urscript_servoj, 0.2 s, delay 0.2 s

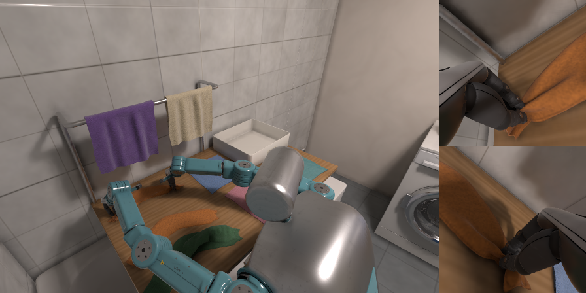R joints 114 -9 -82 32 50 -77 62, 782 -24 16, 2 -1 -100, 95 -31 3, 0, tips 15 35 125, 21 49 125, 4 50 124. L joints 106 14 -54 35 39 -70 30, 834 256 17, 3 1 -100, -97 -24 -3, 1, tips 15 -33 125, 21 -49 125, 4 -49 127. Torso joints 74. Base. Camera 30 456 762, 57 -64 -51, -75 -66 -1
servoj([1.9930, -0.1603, -1.4236, 0.5660, 0.8810, -1.3434, 1.0792]) # right
rq_move(255) # right
set_thumb([0.015, 0.035, 0.125]) # right
set_index([0.021, 0.049, 0.125]) # right
set_middle([0.004, 0.050, 0.124]) # right
servoj([1.8582, 0.2454, -0.9391, 0.6114, 0.6778, -1.2246, 0.5174]) # left
rq_move(252) # left
set_thumb([0.015, -0.033, 0.125]) # left
set_index([0.021, -0.049, 0.125]) # left
set_middle([0.004, -0.049, 0.127]) # left
set_torso([0.074])
set_base([0.000, 0.000, 0.0000])

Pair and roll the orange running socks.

servoj([2.0195, -0.1204, -1.4078, 0.6794, 0.8819, -1.4209, 1.1175]) # right
set_thumb([0.017, 0.051, 0.120]) # right
set_index([0.020, 0.041, 0.122]) # right
set_middle([0.004, 0.047, 0.123]) # right
servoj([1.8498, 0.3046, -0.9294, 0.7657, 0.6778, -1.3243, 0.5620]) # left
rq_move(255) # left
set_thumb([0.016, -0.050, 0.120]) # left
set_index([0.020, -0.042, 0.122]) # left
set_middle([0.005, -0.043, 0.123]) # left
